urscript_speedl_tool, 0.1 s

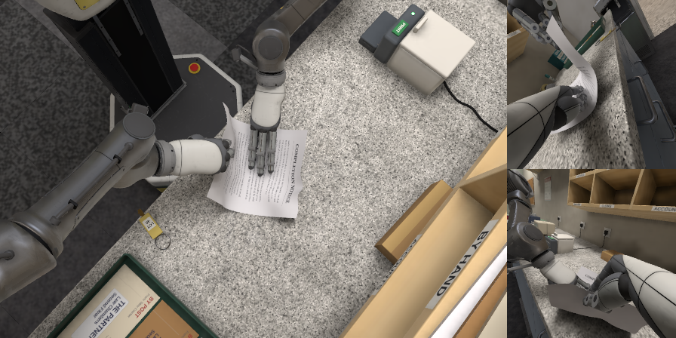R -67 835 250, 27 88 39, 96 -22 -19, 0, tips 17 44 135, 18 56 136, 7 49 68, -11 47 60. L 30 974 322, 18 97 -14, 23 9 97, 37, tips 31 -107 98, 29 -154 106, 5 -165 111, -19 -156 106. Camera 953, -1 97 23, 100 1 0

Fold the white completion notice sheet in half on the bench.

speedl(in_tool([0.001, 0.062, -0.014, 0.57, -0.01, 0.26]), a=5) # right
rq_move(255) # right
set_thumb([0.000, 0.000, 0.000]) # right
set_index([0.000, 0.000, 0.000]) # right
set_middle([0.000, 0.000, 0.000]) # right
set_ring([0.000, 0.000, 0.000]) # right
speedl(in_tool([-0.002, 0.004, 0.000, 0.00, 0.00, 0.00]), a=5) # left
rq_move(164) # left
set_thumb([0.000, 0.000, 0.000]) # left
set_index([0.001, 0.009, 0.001]) # left
set_middle([0.000, 0.000, 0.000]) # left
set_ring([0.000, 0.000, 0.000]) # left
